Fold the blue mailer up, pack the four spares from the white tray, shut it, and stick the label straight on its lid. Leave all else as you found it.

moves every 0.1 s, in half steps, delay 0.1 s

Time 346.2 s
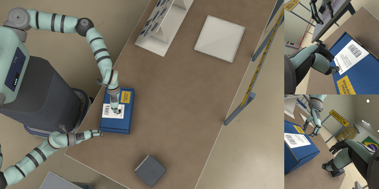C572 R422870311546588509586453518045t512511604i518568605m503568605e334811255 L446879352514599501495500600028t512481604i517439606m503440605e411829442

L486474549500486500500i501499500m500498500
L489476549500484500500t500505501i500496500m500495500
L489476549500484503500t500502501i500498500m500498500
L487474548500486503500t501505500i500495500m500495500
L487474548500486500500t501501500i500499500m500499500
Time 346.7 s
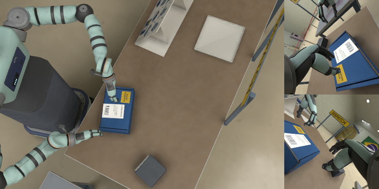C572 R422870311546588509586453518045t512511604i518568605m503568605e334811255 L443872365514599502481500598038t512486605i518435606m503435606e410824456

L487476548500484500500t500506500i500494500m500494500
L489476549502484501500t500502500i500499500m500499500
L489476549502486501500t500507500i500493500m500494500
L489474546500486500500t500502500i500498500m500498500
L489474546500486500500t500507500i500493500m500493500
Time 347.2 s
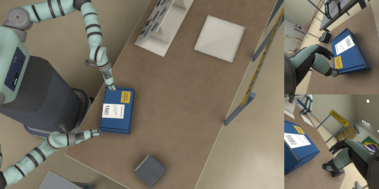C572 R422870311546588509586453518045t512511604i518568605m503568605e334811255 L441866378513599505467500594050t513492605i518429606m503429606e407818469

L488476543500486500500
L492484529
hold
hold
hold
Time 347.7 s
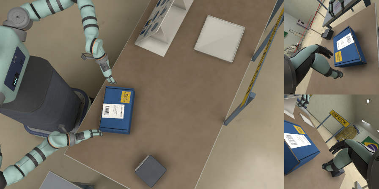C572 R422870311546588509587453518045t512511604i518568605m503568605e334811255 L439863385513599505461500592059t512497605i518425606m503425606e405815475

L498498499500498500500
hold
L498498503500500500500
hold
hold
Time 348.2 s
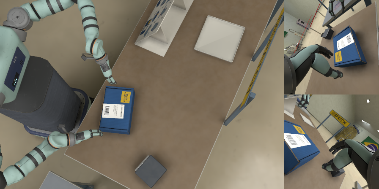C572 R422869311546588509586453518045t512511604i518568605m503568605e334811255 L439863385513599505460500592060t512497605i518425606m503425606e405815475

hold
L497496500
hold
hold
hold
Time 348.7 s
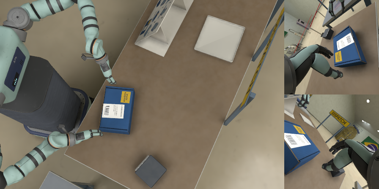C572 R422870311546588509587453518045t512511604i518568605m503568605e334811255 L439863384513599506460500592060t512497605i518425606m503425606e405815474

hold
hold
hold
hold
hold
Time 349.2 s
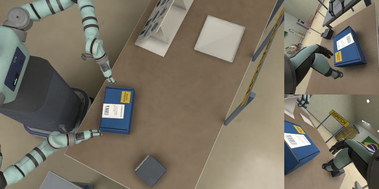C572 R422870311546588509587453518045t512511604i518568605m503568605e334811255 L439863384513599506460500592060t512497605i518425606m503425606e405815474

done
